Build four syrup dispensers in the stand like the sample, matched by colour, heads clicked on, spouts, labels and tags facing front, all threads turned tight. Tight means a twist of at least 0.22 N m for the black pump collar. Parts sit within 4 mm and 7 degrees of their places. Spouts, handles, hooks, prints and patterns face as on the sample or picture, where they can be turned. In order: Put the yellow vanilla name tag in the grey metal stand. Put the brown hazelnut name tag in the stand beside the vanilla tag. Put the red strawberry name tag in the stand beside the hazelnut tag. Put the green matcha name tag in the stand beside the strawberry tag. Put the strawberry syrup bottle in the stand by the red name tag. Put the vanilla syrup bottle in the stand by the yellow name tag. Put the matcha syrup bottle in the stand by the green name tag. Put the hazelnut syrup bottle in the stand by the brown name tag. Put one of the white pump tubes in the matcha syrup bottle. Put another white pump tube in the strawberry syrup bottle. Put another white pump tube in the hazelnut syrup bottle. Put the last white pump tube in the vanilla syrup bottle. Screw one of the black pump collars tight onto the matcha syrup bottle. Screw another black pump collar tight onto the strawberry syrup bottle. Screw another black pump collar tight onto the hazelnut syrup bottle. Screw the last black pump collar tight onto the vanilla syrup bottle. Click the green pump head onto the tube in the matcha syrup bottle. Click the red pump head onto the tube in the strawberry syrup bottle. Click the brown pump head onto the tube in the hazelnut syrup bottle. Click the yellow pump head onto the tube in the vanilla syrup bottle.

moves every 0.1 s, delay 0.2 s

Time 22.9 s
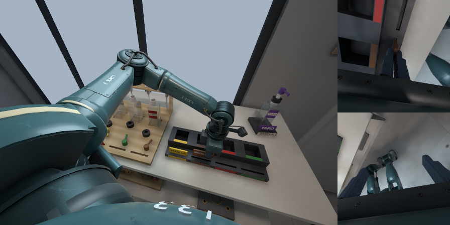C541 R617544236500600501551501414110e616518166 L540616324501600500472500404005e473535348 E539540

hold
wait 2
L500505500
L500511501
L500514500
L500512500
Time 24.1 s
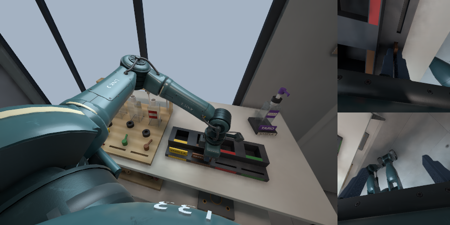C541 R617544236500600501551501414110e615518166 L540622324500600500472500404005e474538348 E539540

hold
hold
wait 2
L499488500
L497476501e493485501
L486473503500495500500e483482502
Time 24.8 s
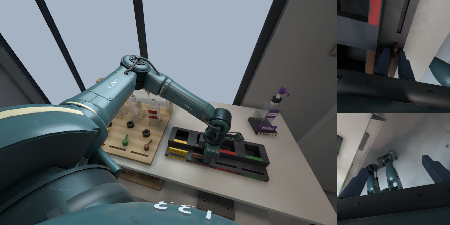C541 R617544236500600501551501414110e615518166 L540621324500600500472500404018e473537348 E539540

L472478505499488501500e470486503
L458484508500475500500e455491502
L448490510500463500500e444495499
L442494511500456500500e435500494
L441496511500454500508e433501488
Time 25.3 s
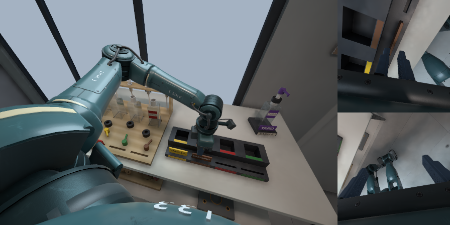C541 R617544236500600501551501414110e615518166 L522609328501600499508499400018e453530349 E539540

L442498510500455501500
L442499510500455501500
L442499511500454501500
L442498511500455500500
L441498511500455500500
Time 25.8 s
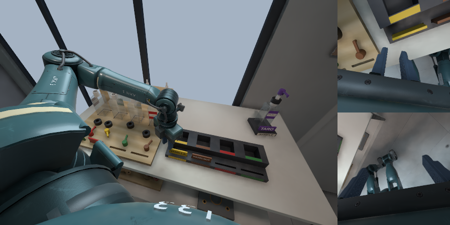C541 R617545236500600501551501414110e615519165 L493609333501600500576499435026e417535337 E539540

L442499511500455501500e450518446
L442499511499455501500e459520445
L442499511499454501500e465517444
L441499511500454501500e474514446
L441499511500455501500e481513450
